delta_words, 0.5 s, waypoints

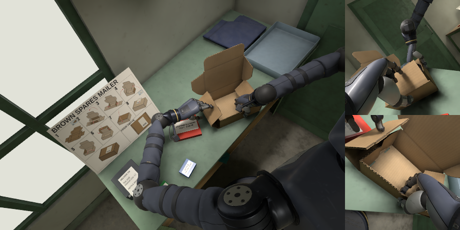R 214 876 492, 10 97 -22, -42 24 87, 26, tips 15 42 122, 20 54 123, 8 112 124, -12 52 121, -28 55 109. L 36 821 483, 64 72 27, -67 69 -27, 41, tips 15 -8 125, 15 -85 126, 6 -44 74, -10 -40 66, -22 -39 60. Camera 1712, -12 86 50, 99 14 0

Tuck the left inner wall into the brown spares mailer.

R right 2 down 15 near 1 tipnear 1 ccw 1 tipright 1 close 16t507534479i499480491m500500500r500496498l500501501 L right 42 down 12 away 19 tipnear 1 tipleft 1 close 1t500500500i500500500m499500500r500500501l500499500
